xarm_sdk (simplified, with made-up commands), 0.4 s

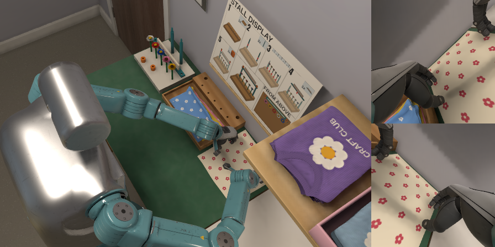R 596 -250 35, 0 0 -100, 100 -2 0, 41, tips 15 18 124, 21 74 126, 4 75 125. L 599 -50 35, 0 0 -100, -100 2 0, 41, tips 15 -19 124, 21 -75 125, 4 -75 125. Base. Camera 64 -550 1399, 28 42 -86, 85 -53 2
right.set_servo_cartesian([596.3, -250.4, 35.4, -179.9, 0.1, 89.1])
right.set_gripper_position(363)
right.move_thumb(14.8, 18.5, 124.1)
right.move_index(21.1, 74.3, 125.6)
right.move_middle(4.1, 74.5, 125.4)
left.set_servo_cartesian([599.3, -50.5, 34.7, 180.0, 0.1, -90.9])
left.set_gripper_position(364)
left.move_thumb(15.4, -18.7, 124.4)
left.move_index(21.1, -74.8, 125.3)
left.move_middle(4.2, -74.8, 125.5)
base.move(0.0, 0.0, 0.0)

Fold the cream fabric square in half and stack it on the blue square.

right.set_servo_cartesian([593.6, -250.6, 20.1, -179.9, 0.1, 89.1])
right.set_gripper_position(360)
right.move_thumb(15.0, 18.4, 124.0)
right.move_index(21.1, 74.4, 125.6)
right.move_middle(4.1, 74.6, 125.3)
left.set_servo_cartesian([597.0, -50.3, 19.7, 180.0, 0.0, -90.9])
left.set_gripper_position(363)
left.move_thumb(15.5, -18.4, 124.4)
left.move_index(21.0, -74.3, 125.2)
left.move_middle(4.2, -74.9, 125.4)
base.move(-0.1, 0.0, 0.0)
